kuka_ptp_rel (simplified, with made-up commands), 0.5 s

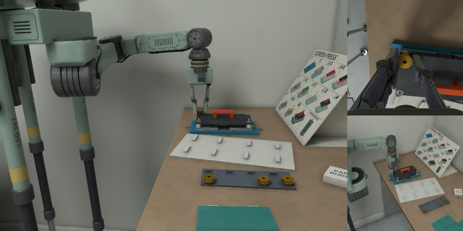R joints -112 98 81 120 79 94 61, 486 323 63, 0 0 -100, 94 34 0, 23. Torso joints 605. Base. Camera 762 -627 339, -36 89 -29, 93 36 -4

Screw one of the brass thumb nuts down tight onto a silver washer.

PTP_REL {A1 0.45, A2 -2.71, A3 -1.52, A4 -0.06, A5 1.38, A6 2.67, A7 39.28}
GRIP(12.2)
